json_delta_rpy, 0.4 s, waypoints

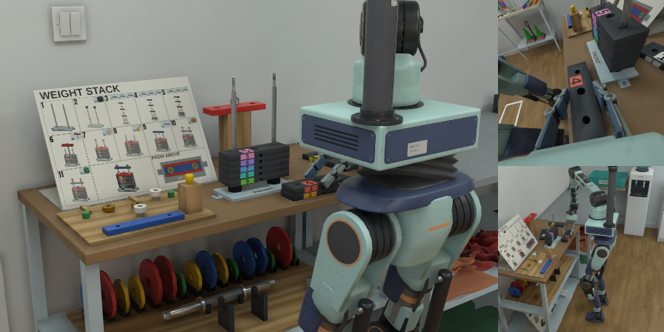R 321 -88 32, 1 80 -60, 100 -1 -1, 54. Base. Camera -869 951 502, 79 -55 -27, -57 -82 0

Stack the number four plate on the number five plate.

{"arm": {"position": {"x": 0.0, "y": 0.0, "z": 8.0}, "grip": 0.32}, "base": {"forward": 0.2, "left": -0.2, "turn_left": 0.0}}
